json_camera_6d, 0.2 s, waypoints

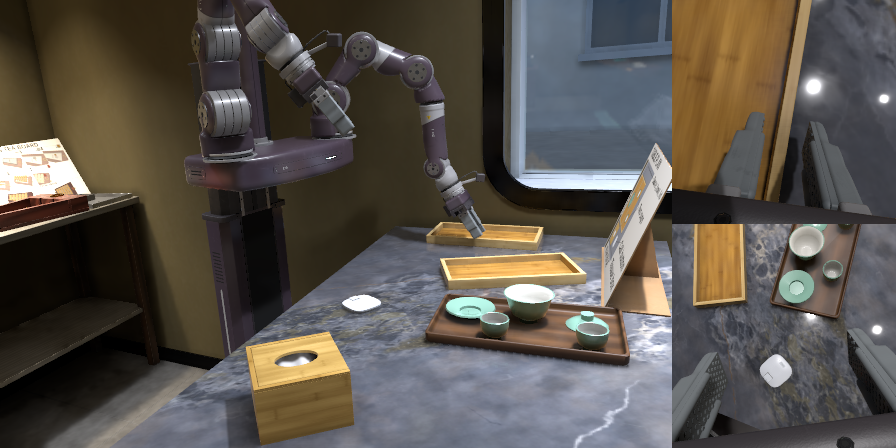R 15 -194 1049, 64 74 22, 2 26 -96, 94. L 412 22 1562, 53 85 -1, -43 26 -86, 32. Base. Camera 503, -8 -96 -26
{"right": {"position": [0.015, -0.194, 1.049], "rotation": [0.768, -0.622, -0.154, 0.020, 0.264, -0.964], "gripper": 0.094}, "left": {"position": [0.412, 0.022, 1.562], "rotation": [0.728, -0.461, -0.507, -0.433, 0.264, -0.862], "gripper": 0.032}, "base": [0.000, 0.000, 0.000]}

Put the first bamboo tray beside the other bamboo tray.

{"right": {"position": [0.014, -0.194, 1.049], "rotation": [0.767, -0.622, -0.154, 0.020, 0.264, -0.964], "gripper": 0.094}, "left": {"position": [0.406, -0.006, 1.575], "rotation": [0.743, -0.475, -0.472, -0.385, 0.273, -0.881], "gripper": 0.037}, "base": [0.000, 0.000, 0.000]}
